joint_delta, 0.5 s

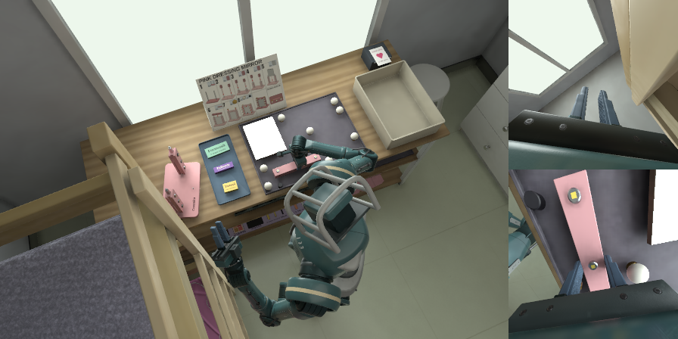R joints -39 35 30 125 -135 97 146, 207 -431 44, -1 0 -100, 56 -83 -1, 39. L joints 21 10 -9 138 66 -24 114, 395 89 567, 44 -57 69, 24 82 53, 20. Torso joints 422. Base. Camera 126 387 1800, 15 -39 -91, -97 -23 -6

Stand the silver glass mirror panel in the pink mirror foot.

R461542626559607574470490 L501498501501497498502500 B500500500
